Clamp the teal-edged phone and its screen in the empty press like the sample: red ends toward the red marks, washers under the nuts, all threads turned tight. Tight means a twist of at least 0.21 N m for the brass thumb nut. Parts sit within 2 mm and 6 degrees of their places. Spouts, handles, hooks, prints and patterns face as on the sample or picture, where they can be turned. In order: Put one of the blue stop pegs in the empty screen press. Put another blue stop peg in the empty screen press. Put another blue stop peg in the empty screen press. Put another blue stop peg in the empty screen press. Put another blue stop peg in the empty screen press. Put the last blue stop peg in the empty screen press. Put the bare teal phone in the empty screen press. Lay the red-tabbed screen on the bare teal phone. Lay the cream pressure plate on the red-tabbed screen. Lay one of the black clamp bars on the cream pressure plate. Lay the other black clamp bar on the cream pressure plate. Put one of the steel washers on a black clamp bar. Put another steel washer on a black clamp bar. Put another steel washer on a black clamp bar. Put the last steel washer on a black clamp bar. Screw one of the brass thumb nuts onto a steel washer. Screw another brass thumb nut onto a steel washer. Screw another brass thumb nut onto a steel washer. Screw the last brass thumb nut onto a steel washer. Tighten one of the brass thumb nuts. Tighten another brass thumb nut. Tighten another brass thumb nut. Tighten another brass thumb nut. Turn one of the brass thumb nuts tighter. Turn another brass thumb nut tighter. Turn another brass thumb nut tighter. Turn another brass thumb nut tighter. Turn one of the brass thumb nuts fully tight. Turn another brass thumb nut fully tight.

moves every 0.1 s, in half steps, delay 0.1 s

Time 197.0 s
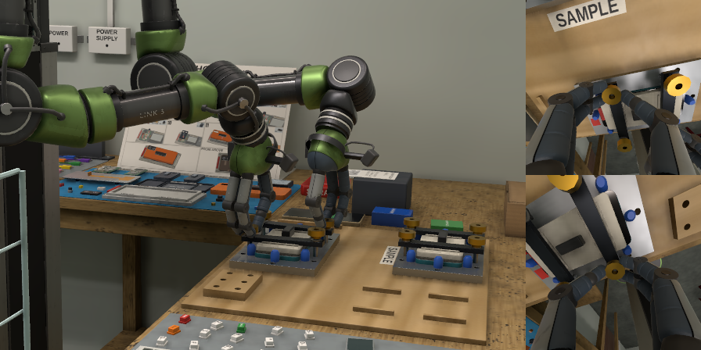C512 R498590582500600500445500417018t500483645i512517646m488517646e414536524 L529590594500600500446500416017t500517645i512483646m488483647e456537635

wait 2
Rt500504499i500497499m500496499 L500496500t500495499i500503499m500504499
Rt500501500i500499500m500499500 Lt500499500i500501500m500501500
Rt500498500i500502500m500502500 Lt500501500i500499500m500499500
Rt500497500i500503500m500503500 L498496500t500503500i500497500m500497500
R498498500t500496500i500504500m500504500 L498492500t500504500i500496500m500496500
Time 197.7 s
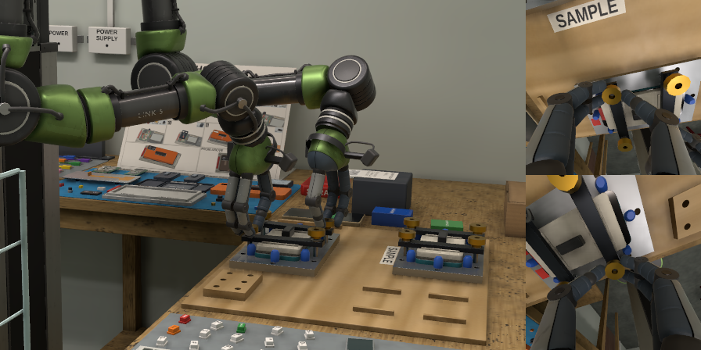C512 R498590582500600500445501417020t500481646i512518647m488519647e413536524 L529590594500600500446500416020t500519646i512482647m488481647e456537635

R498496500t500495500i500506500m500506500 L498490500t500506500i500494500m500494500
R498496500498500500500m500504500 L498486500m500496500
Rt500497500 L496482501
R498496500 L492478503500494500500
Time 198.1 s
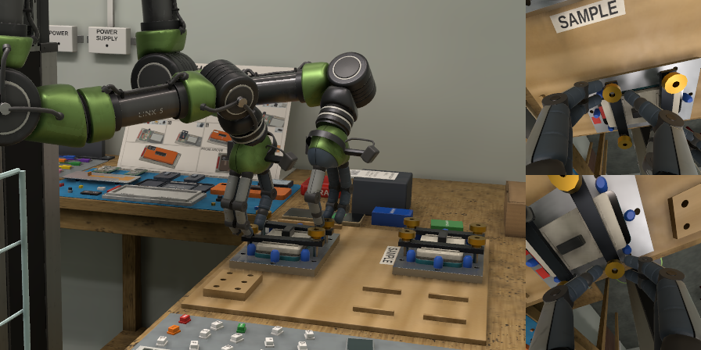C512 R498589582500600500445500417031t500476645i512524647m488524647e413536524 L529588594500600500446500416031t500525646i512476646m488476647e456537635

R498492500 L487478504500482500500
R498486500 L473482508500462500500
R498480498 L459486511500444500500
R500476486500494500500 L448490515500426500500
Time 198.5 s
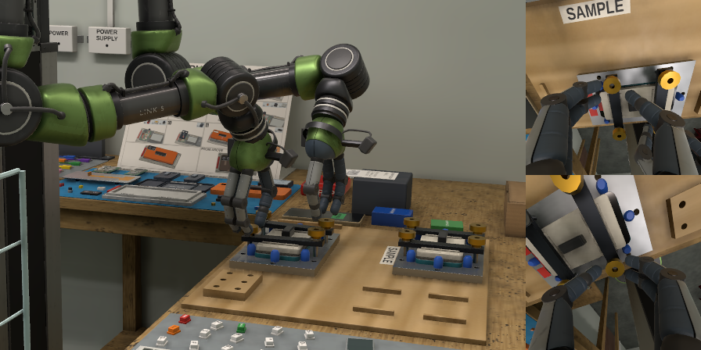C512 R498588582500600500445500417033t500475645i512525647m488524647e414536524 L527585595500600500457500410033t500525646i512476647m488475647e453537635

R505474467500486500500 L442492516500416500500
R509480434500472500500 L438492516500412500500
R519486406500456500500 L438492516500410500500
R537492401500438500500 L438492516500410498500
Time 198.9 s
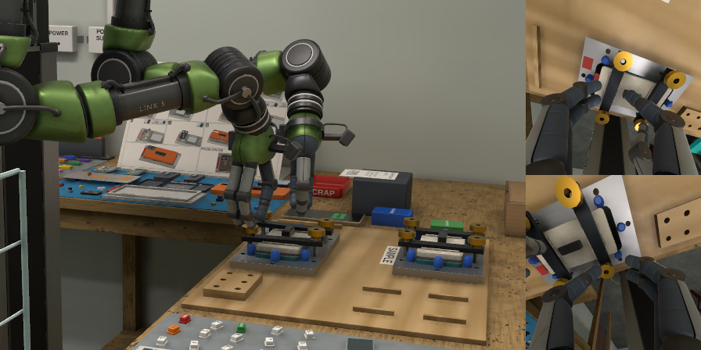C512 R499584575500600500453500412033t500475645i512525647m488524647e413536524 L518584598500600501504501400033t500525646i512475647m488475647e438536640

R555496416500424500500 L440494516500410498500
R577498461500416500500 L442496516500416498500
R592498507500412500500 L450498514498424498500
R595498547500422500500 L461504510498442498500
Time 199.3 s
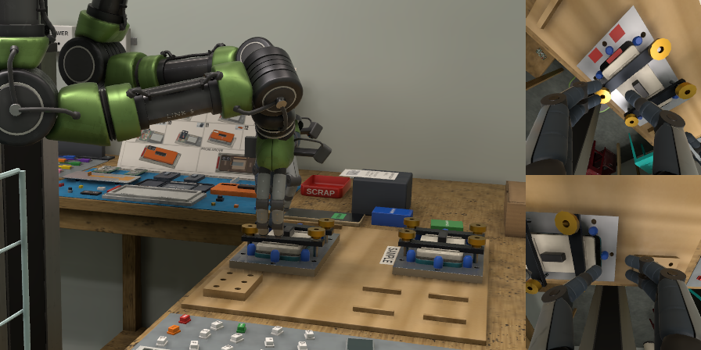C512 R509584563500600500495500400033t500475645i512525647m488524647e421537529 L508583601500600501552501415033t500525646i512475647m488475647e421531649

R584498567500434500500 L473508506500460498500
R563498563500454500500 L485508505500478500500
R540498546500470500500
R520498525
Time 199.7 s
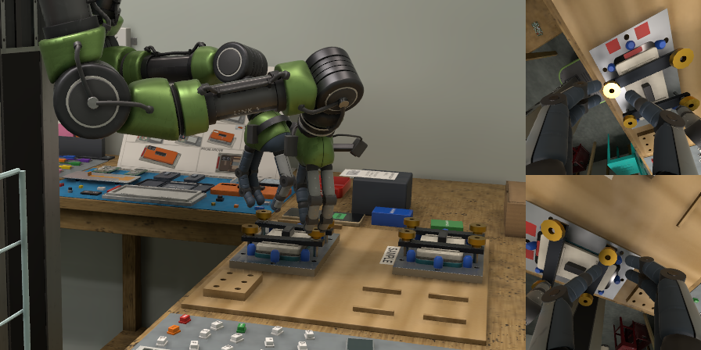C512 R522584573500600500531500405033t500475645i512525647m488524647e443535534 L504584602500600500570500429033t500525646i512475647m488475647e416527656

L496500499
hold
R498498500
hold
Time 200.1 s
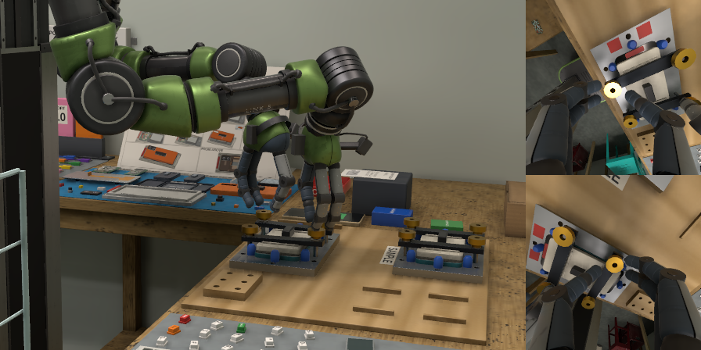C512 R524584575499600500535500406033t500475645i512525647m488524647e447533536 L503584602500600500571500429033t500525646i512475647m488475647e415527656

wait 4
R498504498 L498504498
R498512498 L498510498
R498516498500498498500 L500516498
R497518496 L498516500
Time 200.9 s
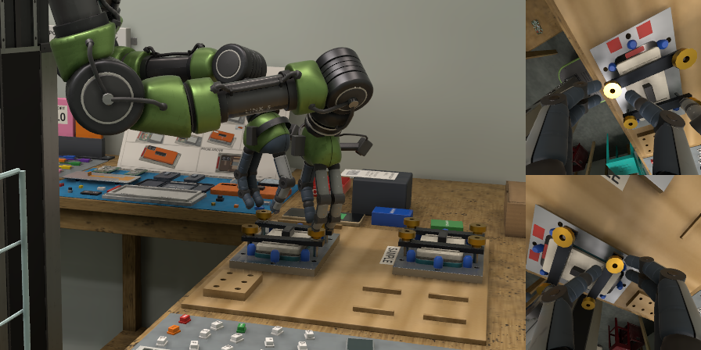C512 R524584575500600500534500406033t500475645i512525647m488524647e447533536 L503585602500600500571500429033t500525646i512475647m488475647e415527656

R501516492 L493516505
R504516485 L485516508
R518510487 L474512502
R531504489 L463506496
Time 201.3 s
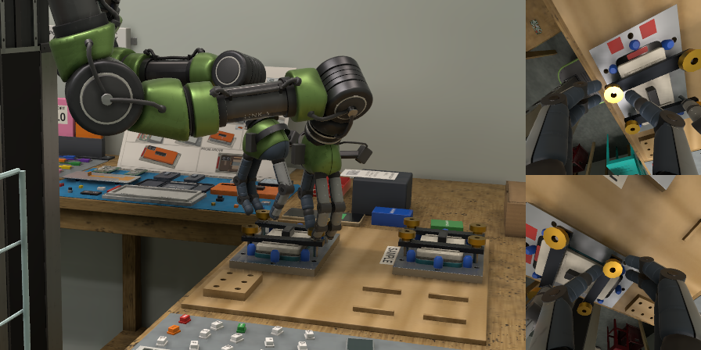C512 R524588574500600500535500406033t500475645i512525647m488524647e447533536 L503588603500600500571500429033t500525646i512475647m488475647e415527656

R536500484 L457502499
R534500474 L455500507
R521500464 L461500523
R507498456t500504499 L469500533t500495499
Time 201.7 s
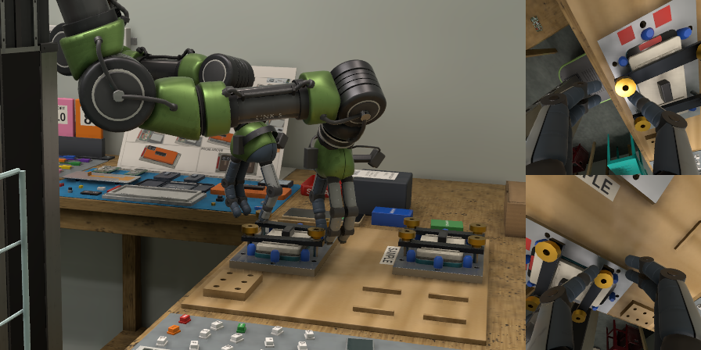C512 R530588572500600500535500406036t500471646i512525647m488524647e452532536 L497589602500600500571500429037t500530646i512475647m488475647e412524661

R487498458500500500500t500505499 L485500543t500493499
R472500462t500505499 L504500548t500491498
R458502476 L525500543502498498500
R454502493 L540500532t500497499
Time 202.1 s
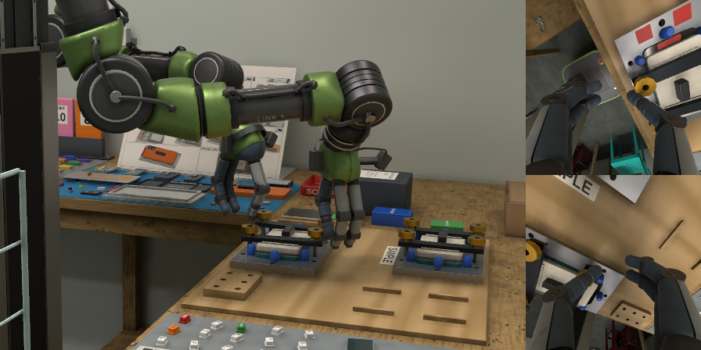C512 R530588565501600500535500406031t500477645i512525647m488524647e451532534 L493589607500600500570500428032t500525645i512475647m488475647e405521660

R457502509 L545500513t500501500
R461502523t500497501 L544500497t500503501
R475500534t500495501 L537500480t500505502
R487500543t500493502 L527500465t500507502
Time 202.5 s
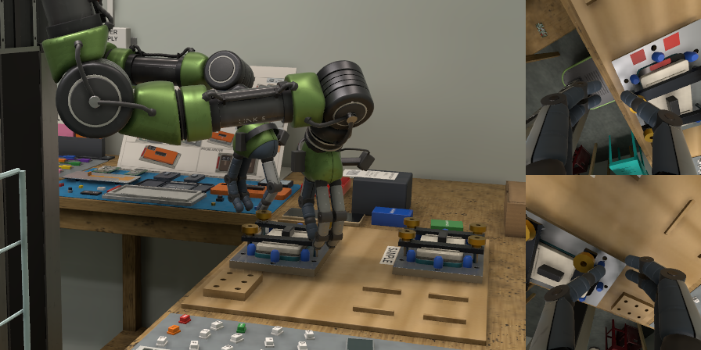C512 R524588564501600500535500406027t500480644i512525647m488524647e444534533 L499589611500600500570500429026t500519643i512475647m488475647e406524652

R507500545t500491502 L511500456t500510503
R525498541t500490502 L494500452t500512503
R541498526t500492502 L473500458t500510502
R542498507 L461500470
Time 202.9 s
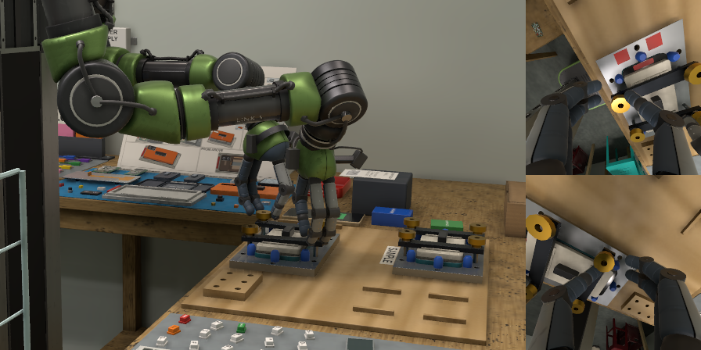C512 R523589572500600500536500407035t500472646i512525647m488524647e445534535 L503589606500600500571500430034t500527646i512475647m488475647e413526655

R539498490t500501500 L455498487
R533498478t500503499 L454498503t500497500
R521498466t500505499 L461500521t500496499
R505500459t500506499 L473500533t500494499
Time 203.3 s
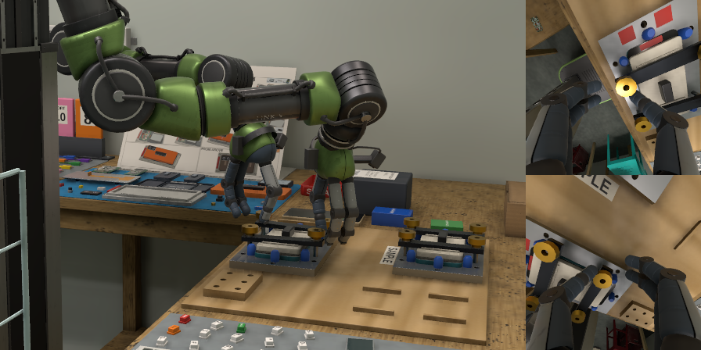C512 R530589571500600500535500406039t500469647i512525647m488524647e452532536 L497589602500600500571500429039t500532647i512475647m488475647e412524662

R489500457t500506499 L488500540t500492498
R472500462t500507499 L505500546t500491498
R457502475t500505499 L525500543t500490498
R454502493 L541498538t500491498
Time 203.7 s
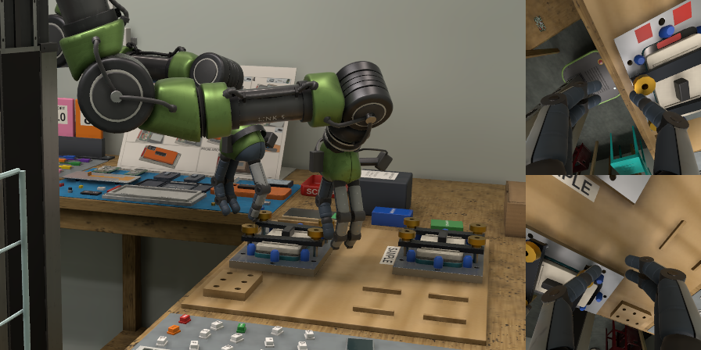C512 R530588564501600500535500406032t500476645i512525647m488524647e451532534 L493589607499600500569500428037t500529646i512475647m488475647e406521660

R457502511t500499500 L547500517t500498500
R465500524t500498500 L548500498t500502501
R475500534t500495501 L539500477t500505502
R489500542t500493502 L529500465t500507502
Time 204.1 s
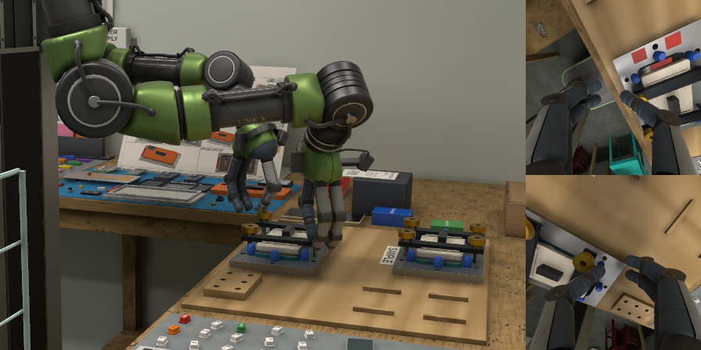C512 R523589565500600500535500406027t500480644i512525647m488524647e444534533 L499589611500600500570500429025t500517643i512475647m488475647e406524652

R507500545t500490502 L511500456t500512503
R525498541t500490502 L496498450t500518505
R540498524t500492501 L480498449t500524506
R543500503t500498501 L468498452t500528506
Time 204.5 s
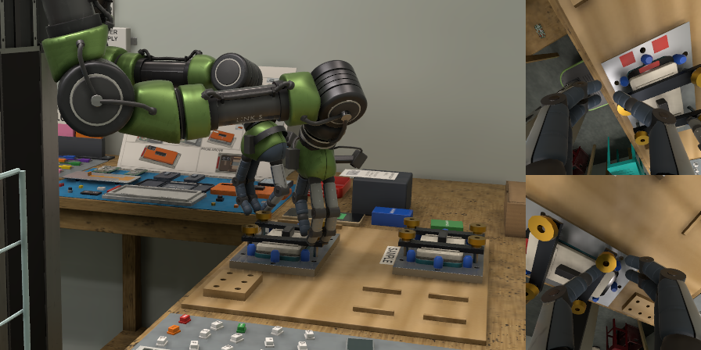C512 R523589573500600499536499407035t500473646i512525647m488524647e445534535 L502589608500600501571500430016t500509641i512475647m488475647e411526654

R538500484t500502500 L458500468t500529505
R532498473t500504500 L453500485t500529505
R518498463 L458502503t500530505
R507498456 L470504517t500530504
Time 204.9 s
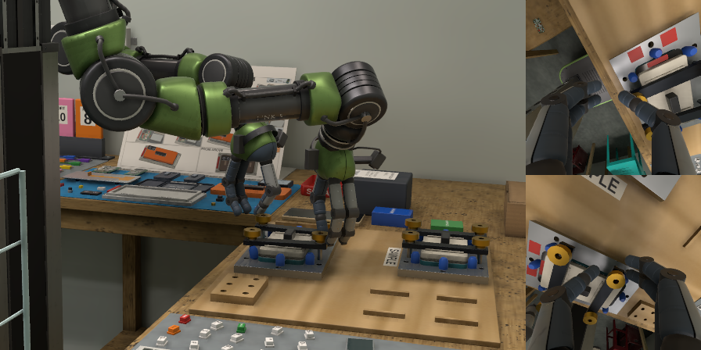C512 R530589572500600500535500406036t500472646i512525647m488525647e452532536 L497588605500600501572500430024t500517643i512475647m488475647e411524662

R491500459 L492506528t500526503
R478502463t500502499 L510506535
R461504472t500507498 L528504532t500512501
R448504480t500512498 L536502523t500505500
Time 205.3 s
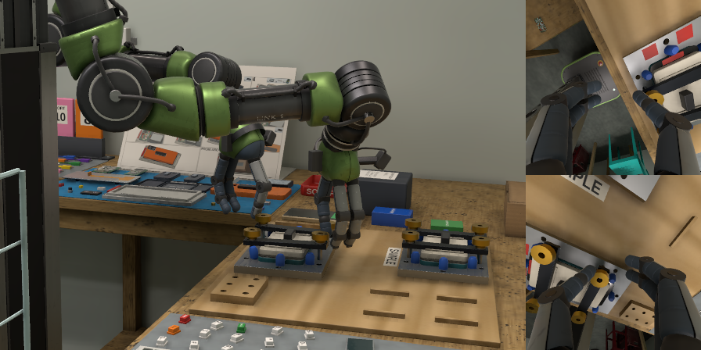C512 R531588566502600501535500406043t500465647i512525647m488525647e451532534 L493589609501600500571499429047t500539647i512475647m488475647e405521660

R446504493t500518497 L539498504t500493500
R455500507t500522496 L537498490t500483499
R474500525t500521496 L532498474t500483498
R490500538t500514497 L525500468t500487498
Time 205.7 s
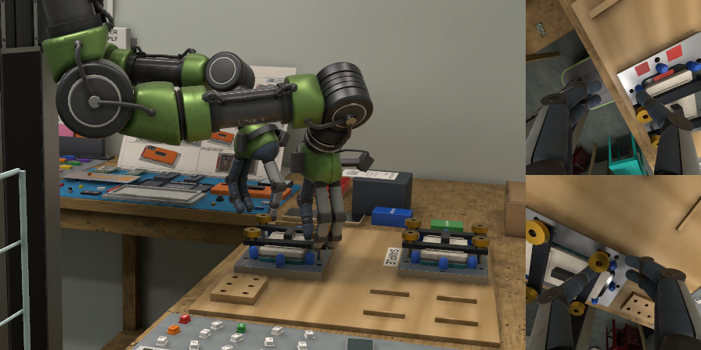C512 R524589565500600500535500406040t500467646i512525647m488525647e444534533 L499589611500600500571500429049t500542647i512475647m488475647e407524652

R509500543t500507498 L510500462
R523500539t500496501 L494500461
R532500525t500491502 L478498465
R538498510t500491503 L465498473
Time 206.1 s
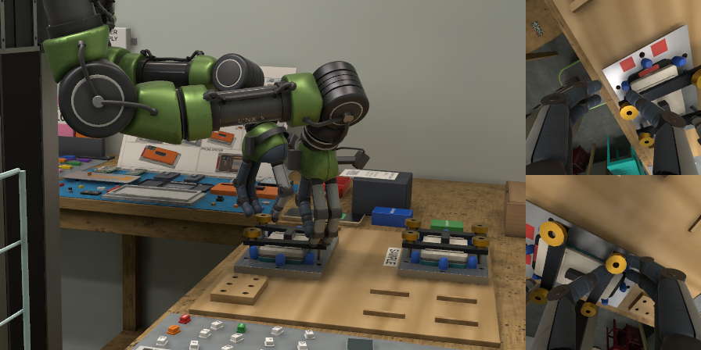C512 R523589571500600500535500406024t500484643i512525647m488525647e445534535 L503589606500600500571500429034t500526645i512475647m488475647e413526655

R537498492 L453500487
R533498476 L445500499
R516498461t500499500 L447500513t500497500
R503498455 L460500527
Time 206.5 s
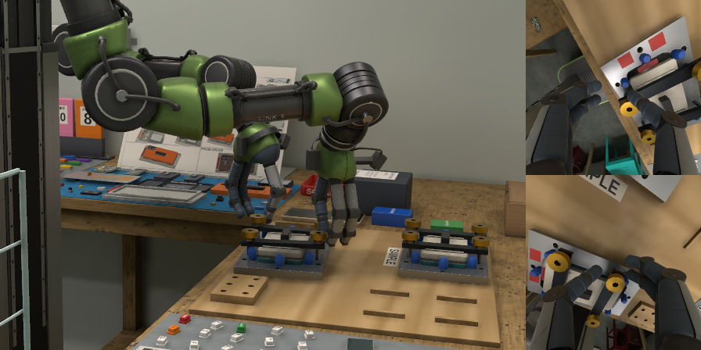C512 R531589572500600500535500406033t500475646i512525647m488525647e452532536 L498589603501600500572500430036t500528646i512475647m488475647e412524662

R487498458 L477500534t500495499
R476498463 L498500539t500496499
R461502474 L520500535t500499500
R447502484t500505499 L532500525t500501500
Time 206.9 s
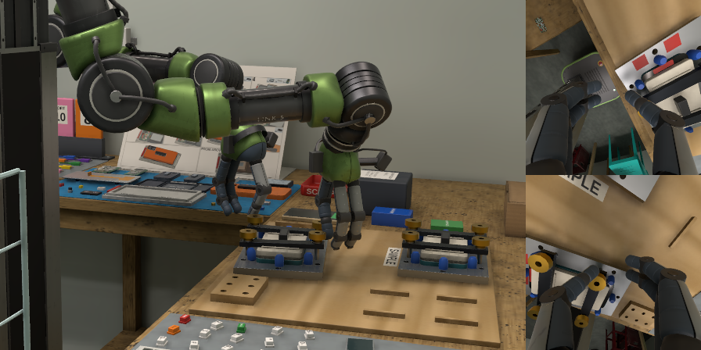C512 R531589566502600501534500406038t500470646i512525647m488525647e451532534 L494589609500600500571500430032t500525645i512475647m488475647e405521660

R439502498t500507499 L535498506
R443500513t500505499 L535496490
R456504527t500505499 L528496475
R478502538 L521498466
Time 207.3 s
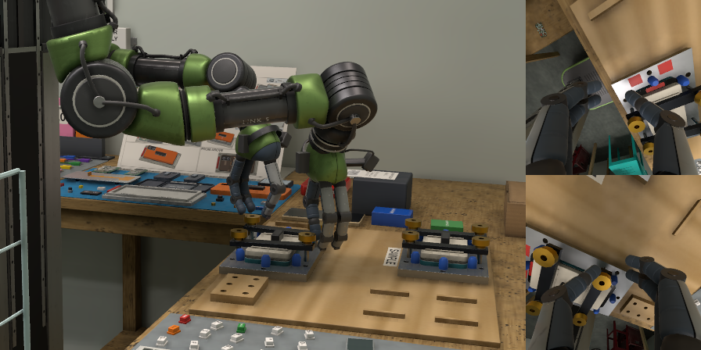C512 R525589566501600500534500406035t500473646i512525647m488525647e444534533 L500589611500600500571500429033t500525645i512475647m488475647e406524652

R502500538t500504499 L508500460
R520500537t500500499 L498500460
R517498532t500498500 L500498465
R506496527 L504496473
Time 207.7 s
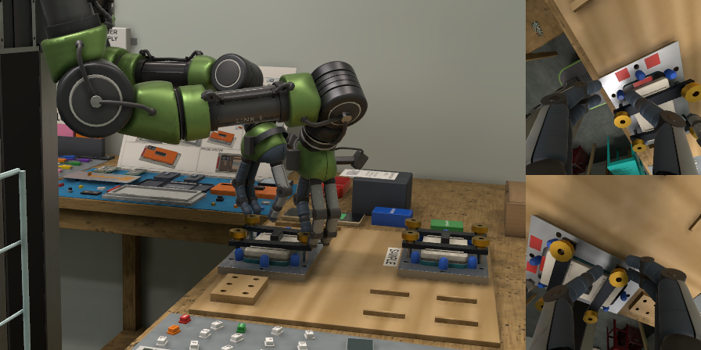C512 R523589571500600500535500406032t500477645i512525647m488527647e445534535 L502589605500600500571500429033t500526645i512475647m488475647e413526655

R495496519t500498501m500496499 L506496485
Rm500496499
Rm500494498
Rm500492498
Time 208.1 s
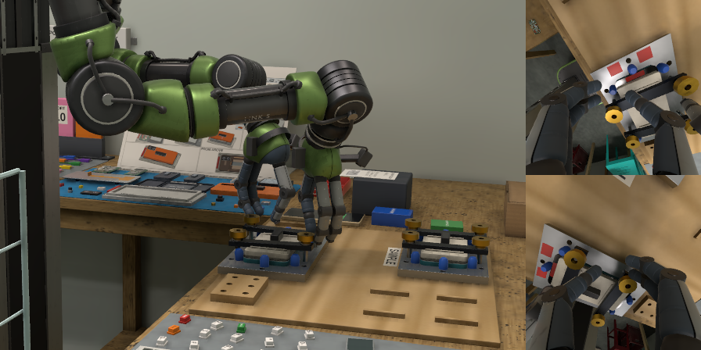C512 R524589575500600500535500406036t500475645i512525647m488529648e447533536 L504589602500600500571500429033t500526645i512475647m488475647e416527656

Rm500491498
Rm500490498
Rm500489497
Rm500488497
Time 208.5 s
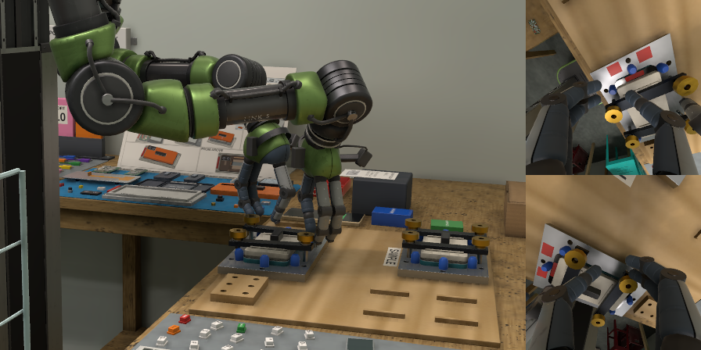C512 R524589575500600500535500406036t500474646i512525647m488529647e447533536 L504589602500600500571500429033t500526645i512475647m488475647e416527656

Rm500488497
Rm500488497
Rm500488497
hold
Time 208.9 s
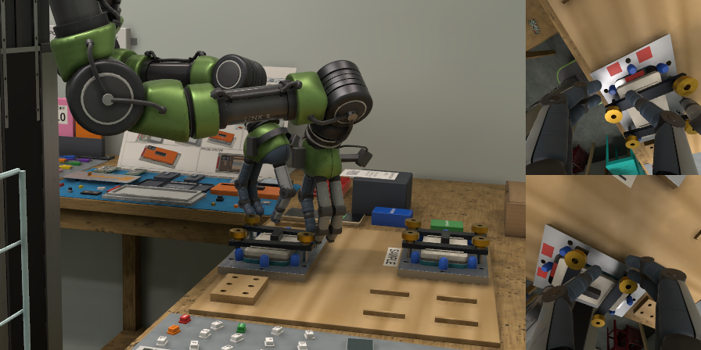C512 R525589575501600500536500407035t500474646i512525647m488527647e447533536 L504589602500600500571500429033t500526645i512475647m488475647e416527656

Rm500489497
Rm500489497
hold
hold
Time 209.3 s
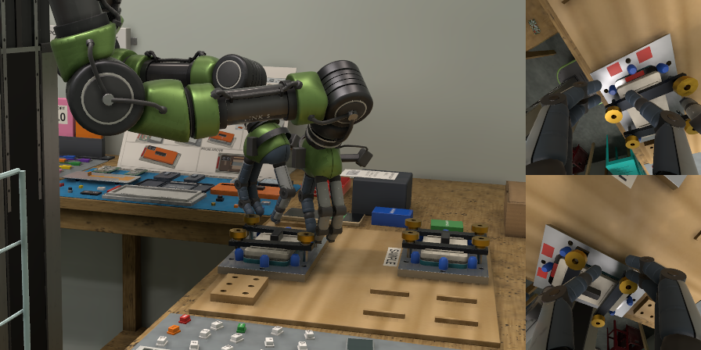C512 R525589575501600500536500407034t500474646i512525647m488525647e447533536 L504589602500600500571500429033t500526645i512475647m488475647e416527656

hold
hold
hold
hold
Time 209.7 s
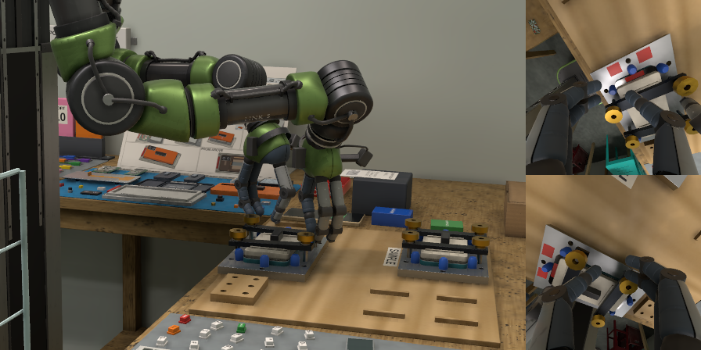C512 R525589575501600500536500407033t500474646i512525647m488523647e447533536 L504589602500600500571500429033t500526645i512475647m488475647e415527656

R492486499m500492497
R492476499500502502500
R489464498500504502500
R487462492500508502500m500494498
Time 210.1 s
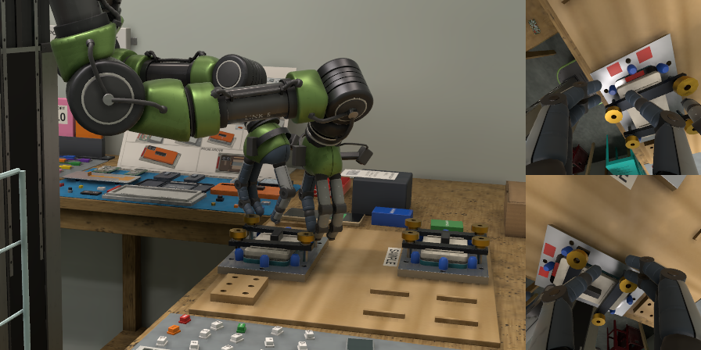C512 R525588575501600500536500407032t500474646i512525647m488522646e447533536 L504589602500600500571500429033t500526645i512475647m488475647e415527656

R473470482500520502500m500497499 L496488499
R458480468500534500500m500504502 L498476498
R438492453500552500500m500507502 L500470498
R420500444498568500500m500507502 L501472496500504500500
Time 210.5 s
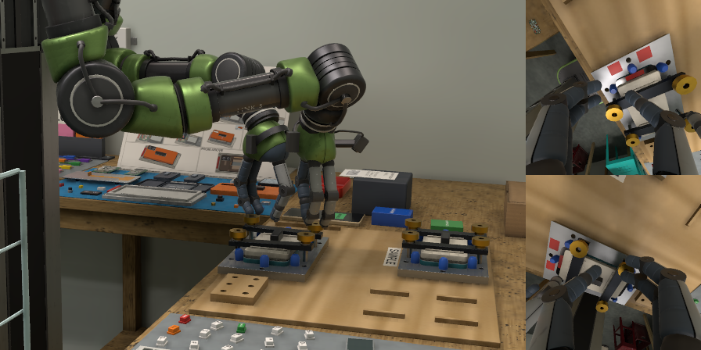C512 R521582573500600501527501404030t500474646i512525647m488517644e443535534 L503587602500600500571500429033t500526645i512475647m488475647e415527656

R411504452498578500500 L511482490500516500500
R408506468500584500500 L521490482500532500500
R415506498500588500500 L540498471500552500500
R423506525500588500500 L553502463500568500500
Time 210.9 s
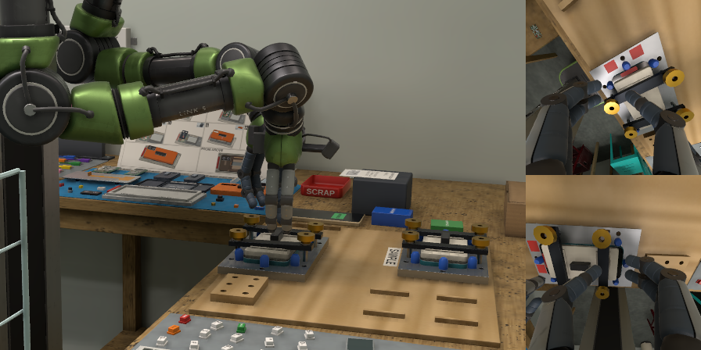C512 R508583565500600500485500401033t500474646i512525647m488524646e421537529 L505584600500600500565500424033t500526645i512475647m488475647e417529654

R436506543500582500500 L564504455500580500500
R448506551500570500500 L569504452498586500500
R460506543502554500500 L568502455498584500500
R473506533502536498500 L560502460498576500500
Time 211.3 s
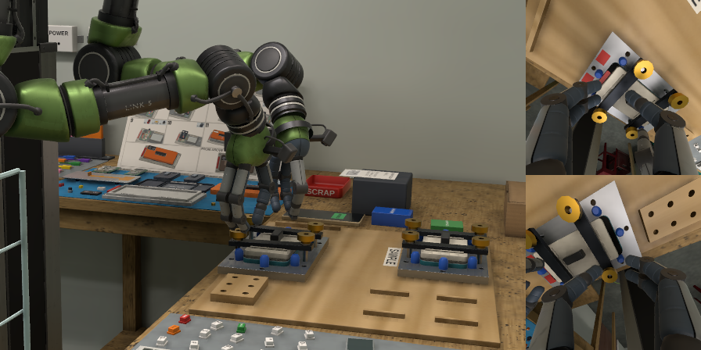C512 R496584570499600499441499420033t500474646i512525647m488524646e407535522 L515585594500600501528500404033t500526645i512475647m488475647e431534645

R485504519502520498500 L546500468500558500500
L529500479500540500500
L515500490500522500500
hold
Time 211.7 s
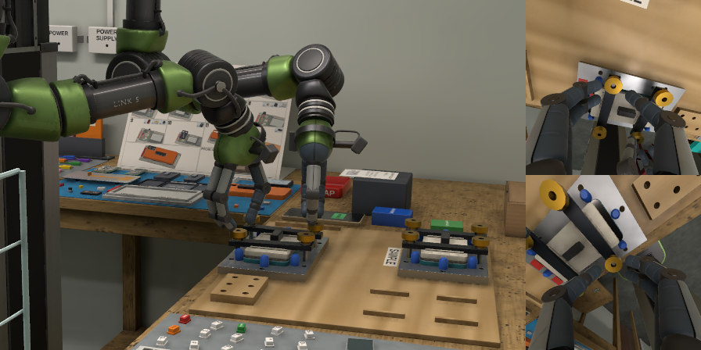C512 R493585574500600500429500430033t500474646i512525647m488524646e405534519 L523585588500600500493500400033t500526645i512475647m488475647e446537638

hold
hold
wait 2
L498498500
hold
